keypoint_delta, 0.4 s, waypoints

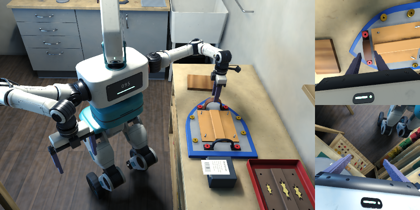R -287 824 601, 0 100 0, 79 0 62, 128. L 347 920 1118, 0 100 0, 0 0 -100, 48. Base. Camera 1829, 2 66 75, 100 -2 0

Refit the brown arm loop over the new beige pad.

L500524500500500500500500500 B500500500
